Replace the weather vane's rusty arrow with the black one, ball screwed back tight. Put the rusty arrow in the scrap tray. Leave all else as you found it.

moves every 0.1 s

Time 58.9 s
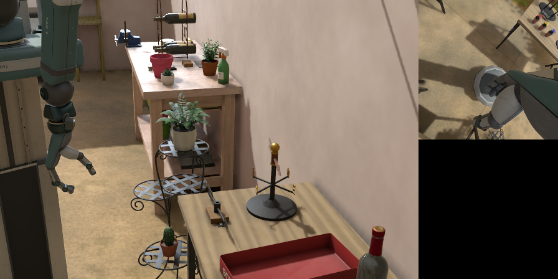C522 R417648542560580508421560488057t515511625i524583625m507583625e420501534

B487500492
hold
hold
hold
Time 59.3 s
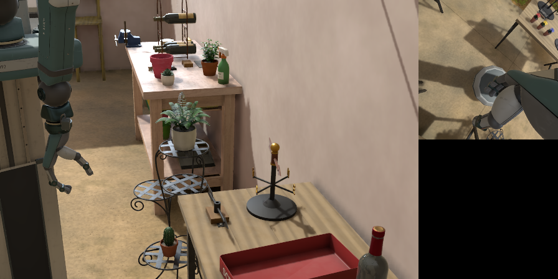C522 R416648542560580508421560489057t515511625i524583625m507583625e417501536

hold
hold
hold
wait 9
B500500508
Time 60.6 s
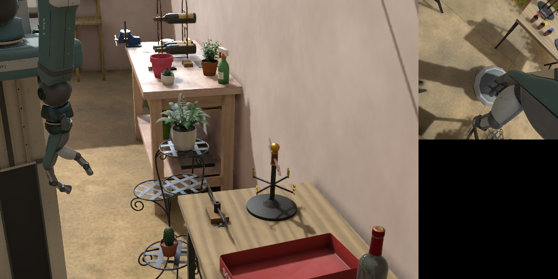C522 R416648542560580508421560489057t515511625i524583625m507583625e417501536

B500500522
B500500540
B500500555
R500500501 B500500566
